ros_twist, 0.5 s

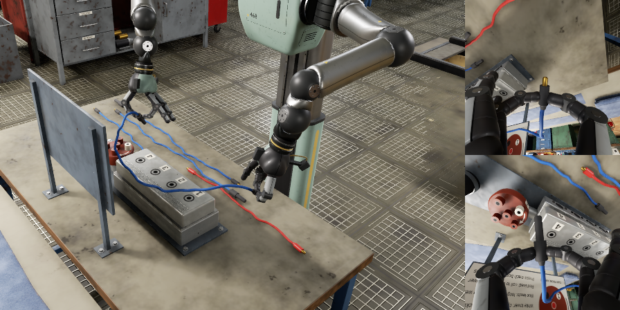R 604 -74 1089, 27 19 -94, -55 83 1, 13, tips 0 -19 129, 23 103 128, 0 12 132, -23 103 128. L 595 467 1100, 26 -16 -95, 57 82 2, 8, tips 0 16 128, 23 -78 145, 0 -10 131, -23 -78 145. Base. Camera 1306 1122 1838, -58 -61 -54, -75 66 5

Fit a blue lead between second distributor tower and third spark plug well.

right_twist: {linear: {x: 0.034, y: 0.207, z: -0.036}, angular: {x: 0.25, y: -0.30, z: 0.24}}
right_gripper: {position: 0.000}
right_thumb: {thumb_x: 0.000, thumb_y: 0.000, thumb_z: 0.000}
right_index: {index_x: 0.000, index_y: 0.000, index_z: 0.000}
right_middle: {middle_x: 0.000, middle_y: 0.000, middle_z: 0.000}
right_ring: {ring_x: 0.000, ring_y: 0.000, ring_z: 0.000}
left_twist: {linear: {x: -0.003, y: 0.005, z: -0.006}, angular: {x: -0.10, y: -0.14, z: 0.15}}
left_gripper: {position: 0.000}
left_thumb: {thumb_x: 0.000, thumb_y: 0.000, thumb_z: 0.000}
left_index: {index_x: 0.000, index_y: 0.000, index_z: 0.000}
left_middle: {middle_x: 0.000, middle_y: 0.000, middle_z: 0.000}
left_ring: {ring_x: 0.000, ring_y: 0.000, ring_z: 0.000}
cmd_vel: {linear: {x: 0.000, y: 0.000}, angular: {z: 0.000}}
